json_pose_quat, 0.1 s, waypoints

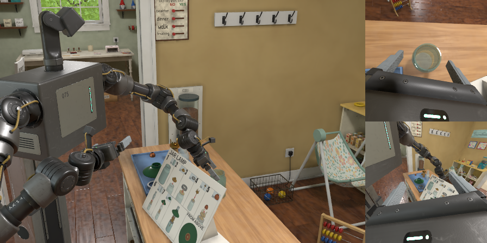R 315 -87 1241, -11 99 -7, 94 13 31, 110. L 521 454 906, 56 23 -80, 38 -92 0, 110. Camera 909 -1031 1712, -33 88 -34, 94 34 -1
{"right": {"position": [0.315, -0.087, 1.241], "rotation": [0.431, -0.395, -0.616, -0.529], "gripper": 0.110}, "left": {"position": [0.521, 0.454, 0.906], "rotation": [0.060, -0.929, -0.185, -0.314], "gripper": 0.110}}

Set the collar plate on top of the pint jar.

{"right": {"position": [0.314, -0.087, 1.241]}, "left": {"position": [0.507, 0.460, 0.926], "rotation": [0.061, -0.930, -0.185, -0.312], "gripper": 0.070}}
